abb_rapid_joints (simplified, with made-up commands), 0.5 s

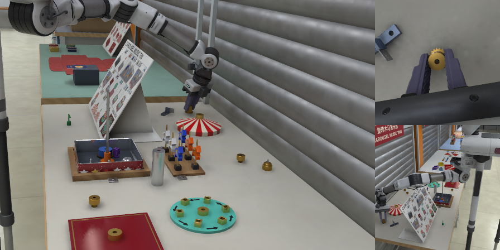R joints -44 97 127 66 84 76 43, 799 262 27, -17 34 -93, 89 46 0, 21. Torso joints 679. Base. Camera 267 -1338 509, 30 90 -31, 95 -29 7
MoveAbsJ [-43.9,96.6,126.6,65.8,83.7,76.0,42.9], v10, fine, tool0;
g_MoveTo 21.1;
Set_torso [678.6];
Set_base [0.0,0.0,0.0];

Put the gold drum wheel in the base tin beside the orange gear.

MoveAbsJ [-48.1,107.2,121.8,80.5,82.0,79.2,43.0], v200, fine, tool0;
g_MoveTo 0.4;
